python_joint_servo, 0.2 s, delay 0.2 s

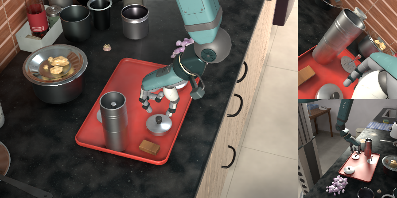R joints 3 85 115 -56 0, 431 -2 61, 0 0 -100, 100 -5 0, 19, tips 15 23 124, 15 71 125, 7 43 74. Torso joints 980. Camera 208 792 894, 21 -69 -69, -96 -27 -3
arm.servo_j([0.045, 1.483, 2.000, -0.986, 0.000])
arm.gripper.move(0.019)
arm.move_thumb(0.015, 0.023, 0.124)
arm.move_index(0.015, 0.071, 0.125)
arm.move_middle(0.007, 0.043, 0.074)
torso.move(0.980)

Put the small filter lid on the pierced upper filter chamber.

arm.servo_j([0.045, 1.537, 1.942, -0.982, 0.000])
arm.gripper.move(0.009)
arm.move_thumb(0.015, 0.030, 0.124)
arm.move_index(0.015, 0.063, 0.126)
arm.move_middle(0.006, 0.043, 0.074)
